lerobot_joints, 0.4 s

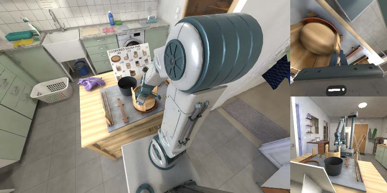R joints -9 1 -10 143 23 30 -72, 376 36 997, 15 19 -97, -78 63 0, 9. Torso joints 542. Base. Head -18 51. Camera -4 126 1548, 60 -20 -78, -31 -95 0
{"j1.pos": -8.8, "j2.pos": 0.8, "j3.pos": -10.3, "j4.pos": 142.6, "j5.pos": 23.4, "j6.pos": 30.0, "j7.pos": -72.3, "grip.pos": 8, "t1.pos": 542.5, "forward.pos": 0.0, "left.pos": 0.0, "turn_left.pos": 0.0, "pan.pos": -18.1, "tilt.pos": 50.9}

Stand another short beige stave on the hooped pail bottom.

{"j1.pos": -8.8, "j2.pos": 0.9, "j3.pos": -10.3, "j4.pos": 142.8, "j5.pos": 23.6, "j6.pos": 29.8, "j7.pos": -72.5, "grip.pos": 29, "t1.pos": 542.3, "forward.pos": 0.1, "left.pos": 0.0, "turn_left.pos": 0.0, "pan.pos": -18.2, "tilt.pos": 50.9}
